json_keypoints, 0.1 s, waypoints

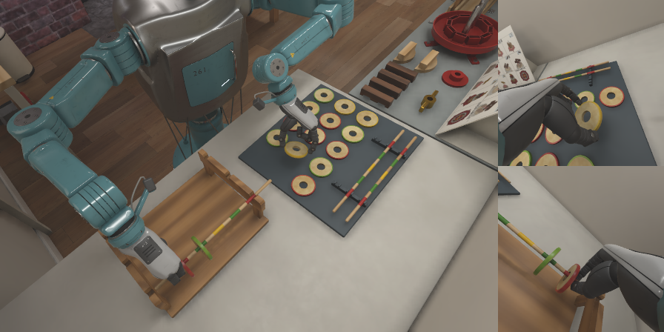R 661 -426 104, 0 0 -100, 99 12 0, 0, tips 16 37 124, 16 56 125, 6 44 67. L 576 4 72, 10 -26 -96, -82 -57 7, 41, tips 15 -8 124, 15 -84 126, 6 -44 67. Base. Camera 921 -379 742, -47 30 -83, 62 78 -7
{"right": {"points": [661.2, -426.5, 224.1, 651.1, -427.2, 104.2, 670.9, -424.8, 104.1], "thumb": [15.5, 36.9, 124.2], "index": [16.3, 55.6, 125.2], "middle": [6.1, 44.0, 66.9]}, "left": {"points": [563.2, 35.5, 186.8, 550.7, -13.4, 73.7, 600.6, 21.2, 69.7], "thumb": [15.0, -8.1, 124.5], "index": [15.2, -84.3, 125.5], "middle": [6.4, -43.5, 67.1]}, "base": [0.0, 0.0, 0.000]}

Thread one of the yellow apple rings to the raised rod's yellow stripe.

{"right": {"points": [660.6, -424.7, 224.7, 650.6, -426.4, 104.7, 671.2, -423.9, 104.7], "thumb": [16.2, 42.1, 122.6], "index": [17.0, 50.8, 123.7], "middle": [6.0, 43.9, 66.6]}, "left": {"points": [577.0, 37.1, 184.3, 575.4, -45.8, 94.5, 618.6, -28.8, 90.1], "thumb": [15.9, -12.6, 124.5], "index": [15.9, -79.9, 125.6], "middle": [6.4, -43.5, 66.9]}, "base": [0.0, 0.1, 0.000]}
